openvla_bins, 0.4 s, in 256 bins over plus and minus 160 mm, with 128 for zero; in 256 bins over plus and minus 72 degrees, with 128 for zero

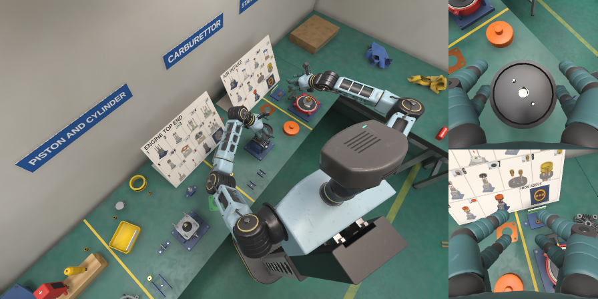R 353 -349 1166, -43 -25 87, 82 -51 26, 32, tips 19 -24 131, 19 24 131, -19 24 131, -19 -24 131. L 208 -101 1110, 68 22 70, 16 88 -44, 85, tips 18 51 131, 19 -50 131, -19 -51 131, -19 51 131. Base. Camera 1144, 0 -44 -90

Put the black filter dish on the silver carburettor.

128 128 128 128 128 128 74 128 128 128 128 128 128 128 128 128 128 128 128 128 131 134 128 128 128 194 128 128 128 128 128 128 128 129 128 128 128 128 128 128 128
